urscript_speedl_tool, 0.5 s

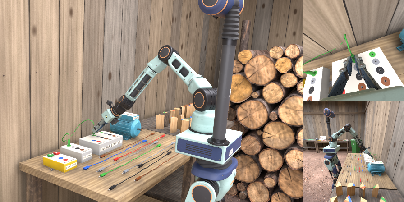R -296 538 1783, -62 70 36, 54 6 84, 13. Base. Camera 646, 1 19 98, 100 -6 0

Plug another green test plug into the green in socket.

speedl(in_tool([-0.026, 0.002, 0.027, 0.01, 0.01, 0.01]), a=5)
rq_move(242)
set_base([0.000, 0.000, 0.000])
